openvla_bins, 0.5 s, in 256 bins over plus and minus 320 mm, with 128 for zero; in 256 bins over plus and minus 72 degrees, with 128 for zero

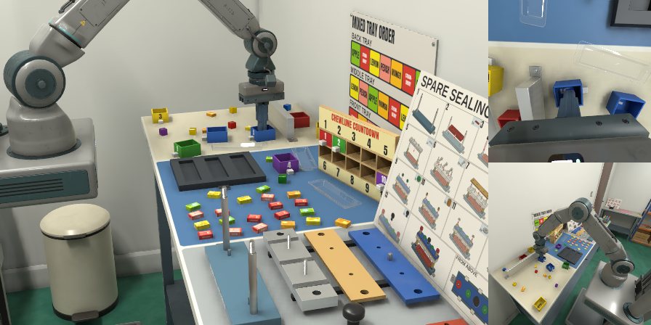R 48 -96 1718, 3 93 36, -94 15 -31, 0. Base. Camera 558, -3 -93 -36

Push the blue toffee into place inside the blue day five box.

129 127 127 128 125 127 0 128 128 128
